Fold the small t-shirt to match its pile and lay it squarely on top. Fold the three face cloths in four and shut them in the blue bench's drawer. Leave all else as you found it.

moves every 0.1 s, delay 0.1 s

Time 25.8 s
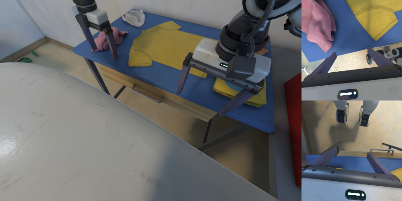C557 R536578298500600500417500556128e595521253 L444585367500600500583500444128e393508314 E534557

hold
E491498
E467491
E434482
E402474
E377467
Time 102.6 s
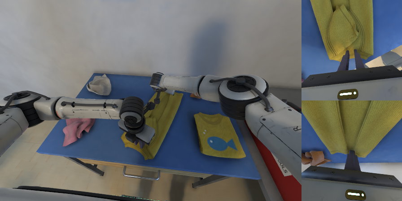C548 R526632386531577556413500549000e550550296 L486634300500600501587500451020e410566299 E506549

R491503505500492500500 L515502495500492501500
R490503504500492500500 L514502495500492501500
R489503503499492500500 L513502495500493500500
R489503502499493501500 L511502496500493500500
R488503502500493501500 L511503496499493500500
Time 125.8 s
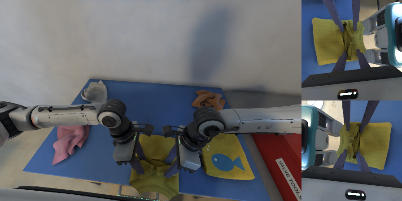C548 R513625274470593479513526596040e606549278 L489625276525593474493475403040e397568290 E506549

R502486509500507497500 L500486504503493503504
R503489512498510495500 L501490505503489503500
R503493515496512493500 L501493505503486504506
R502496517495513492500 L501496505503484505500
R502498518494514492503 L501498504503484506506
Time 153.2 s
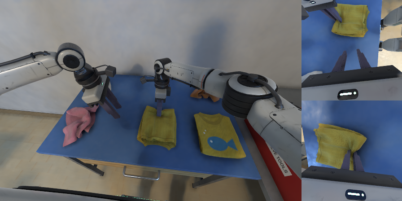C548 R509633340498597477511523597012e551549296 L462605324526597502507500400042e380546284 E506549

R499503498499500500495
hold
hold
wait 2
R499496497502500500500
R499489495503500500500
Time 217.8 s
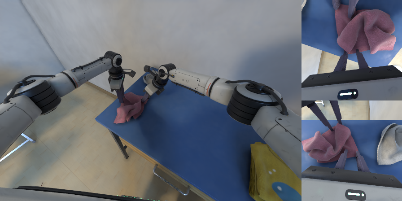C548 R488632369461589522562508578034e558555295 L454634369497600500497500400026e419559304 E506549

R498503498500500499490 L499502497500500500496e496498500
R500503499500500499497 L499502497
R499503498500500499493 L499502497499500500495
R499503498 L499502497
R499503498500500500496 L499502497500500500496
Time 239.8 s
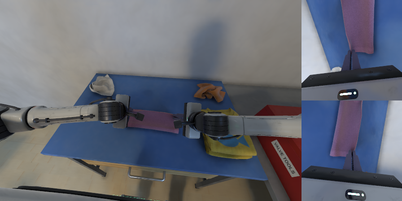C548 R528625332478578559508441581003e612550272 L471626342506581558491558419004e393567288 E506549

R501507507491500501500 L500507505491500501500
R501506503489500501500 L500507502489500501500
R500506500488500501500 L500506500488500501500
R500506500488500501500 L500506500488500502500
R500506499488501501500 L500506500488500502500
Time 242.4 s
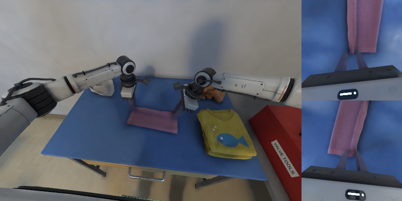C548 R529629338472596503511500599029e599543284 L473629352500600500492500400036e417559303 E506549

R503484505500502500500 L505486501500496500500
R502490504 L504491500500498500500
R501496501
hold
L500500500
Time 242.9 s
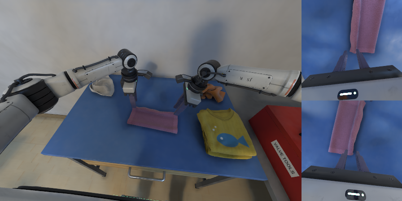C548 R530624340472596504513500599033e599541284 L475625353500600500496500400036e418558304 E506549

hold
hold
R504495504500507501500e504493498 L504496497500493500504
R508490508501514501503 L509492494500486500508e503497502
R511487510501517502500 L511491492500484500500
R511488510501517502500 L511492491500484500512
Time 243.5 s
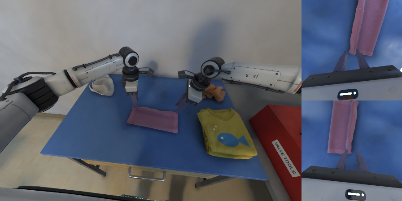C548 R532620342472596509526499596033e601538283 L477622351500600500510500400039e418557304 E506549

R512490510501517502500 L511495490499484500500
R512489511501516502500 L512494490500485500504
R513489510501516502500 L512493490500485500500
R513489510501516502503 L511493490500484500504
R513490510501517502500 L511494490500484500500
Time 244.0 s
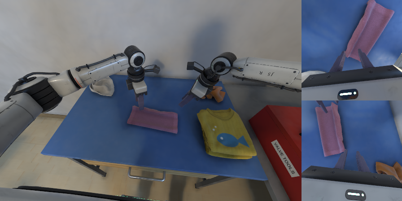C548 R539615347473594519555499583039e606535280 L484618346500600500538500408056e421557305 E506549

R513490511502517502500 L511494490500484500504
R513491510502516502500 L511494490499485500500
R513492511501516502500 L511496491499485500500
R513494512501517502500 L510498491500484500500
R514496513502517501500 L509500491500484500503
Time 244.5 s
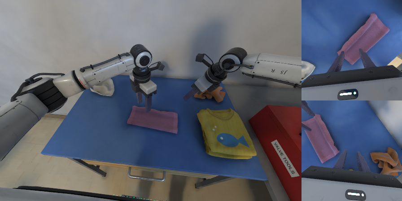C548 R546610353477593529578500562039e609532277 L489616341500600500564500423060e424558305 E506549

R514498513503517500500 L509501491500484500500
R514499513503517500500 L509502492500483500500
R515500513502517501500 L509503492500483500500
R515500513502517501500 L509503491500484500504e504503499
R515500513502517500500 L509503491500484499500e505502500
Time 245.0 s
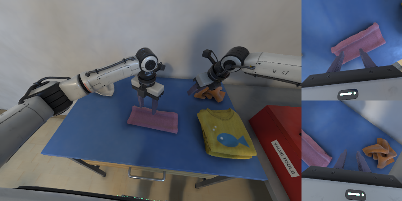C548 R554609360486591539594499534039e609531276 L494617336500600500585500447067e427561305 E506549

R515500513503517500500 L508503492500484499500
R515500512503517500500 L508503492500484500500
R515500512502517501500 L508503491500483500503
R515500512502518501500 L509503491500483500500
R514500512502516500500 L508503492500485500500
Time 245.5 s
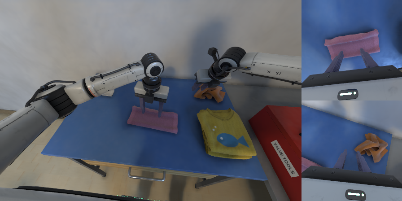C548 R563609368501589546600500499039e607531279 L499619331500600500598500478070e430564304 E506549

R508500507502510500500 L505502495499491500500
R503500502
L500500500500500500500
hold
R500501501500500500491 L500501500
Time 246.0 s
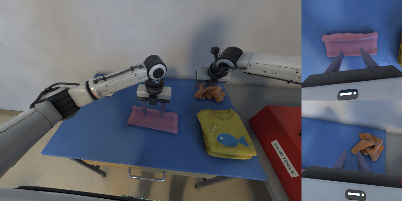C548 R565609370505588547599500490039e606532279 L501619330500600500599500486070e432565304 E506549

R503511505 L500507502500501500500
R506523509500500500481 L500513504500503500500
R508529511 L501516505500504500500
R508529511500500500490 L501516505500504500500
R508528511 L501516504500503500500
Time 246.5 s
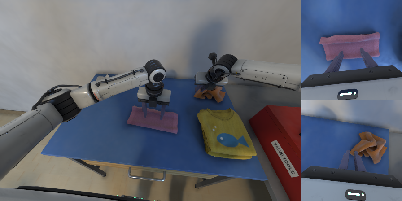C548 R568619373505588547599500489011e604536281 L501625331500600500598500482070e432566303 E506549

R507527510 L501516504500503500500
R505521507 L500514503
R503515505 L500510501
R501512503 L500508500
R501511502 L500508500
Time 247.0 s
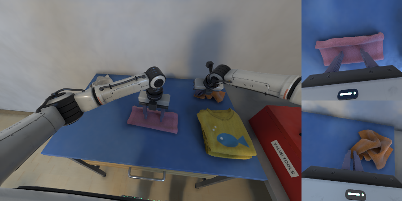C548 R571630378505588547599500489009e600544284 L501632333500600500598500479070e433569302 E506549

R501508501 L500505500
hold
L500503500500500500500
hold
L500503500500500500493
hold
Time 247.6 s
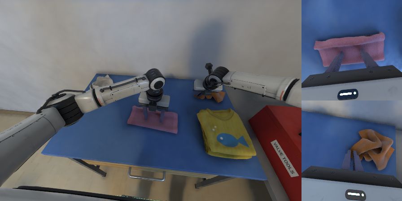C548 R571632378505588547599500489009e599545284 L501633333500600500598500479070e433570302 E506549

hold
hold
L499502500499500500492
hold
hold
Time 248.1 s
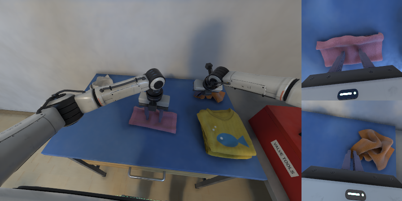C548 R571632378505588547599500489009e599545284 L501633333500600500598500479055e433570302 E506549

hold
L499503500500500500493
hold
hold
L499503500500500501492
hold
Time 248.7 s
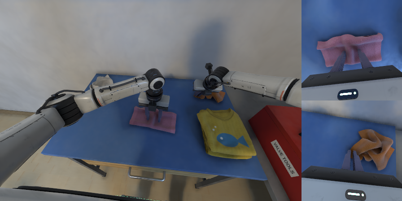C548 R571632378505588547599500489009e599545284 L501633333501600500598499478049e433570302 E506549

hold
hold
L500503500499500500493
hold
hold
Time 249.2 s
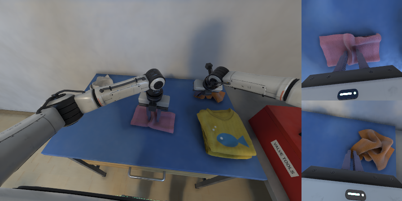C548 R571632378505588547599500489009e599545284 L501633333500600500598500478035e433570302 E506549

L499502500500500500492
hold
hold
hold
L499503501499500501492
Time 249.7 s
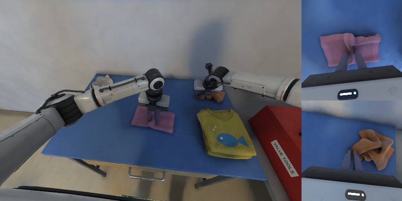C548 R571632378505588547599500489009e599545284 L501633333501600501598499478028e433570302 E506549

hold
hold
hold
L500503500500499500492
hold
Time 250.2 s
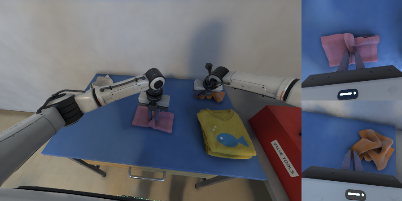C548 R571632378505588547599500489009e599545284 L501633333500600500598500478015e433570302 E506549

hold
L499503500
L499503500500500500493
L499503500500500500493
L499503500500500501494
L500503500499500501494
